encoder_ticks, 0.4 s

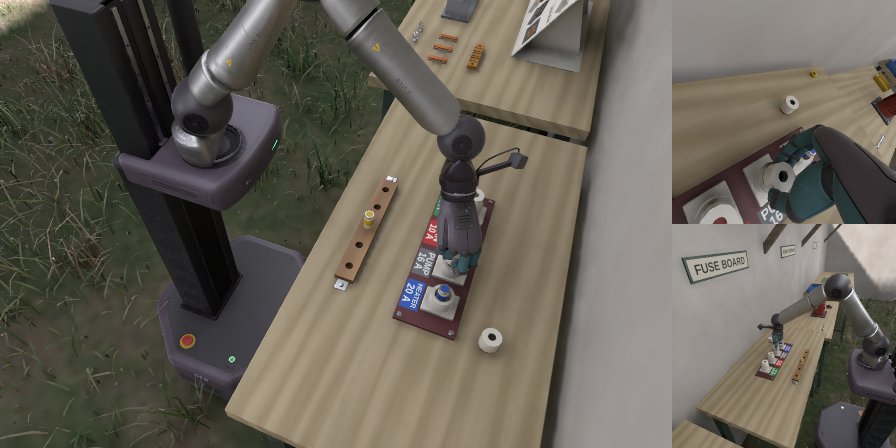R joints -17 39 -21 90 -16 41 74, 602 -39 74, -7 16 -98, 47 -86 -18, 29, tips 15 24 124, 24 69 125, 6 68 125, -10 43 56, -22 41 51. Torso joints 655. Base. Camera 584 -614 848, -23 57 -79, 93 37 0
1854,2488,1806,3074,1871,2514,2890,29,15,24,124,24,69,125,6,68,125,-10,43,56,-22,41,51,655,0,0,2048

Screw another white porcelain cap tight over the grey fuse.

1809,2652,1680,2828,2079,2944,3442,14,19,45,118,22,58,122,6,60,122,-10,43,56,-21,41,52,655,0,0,2048
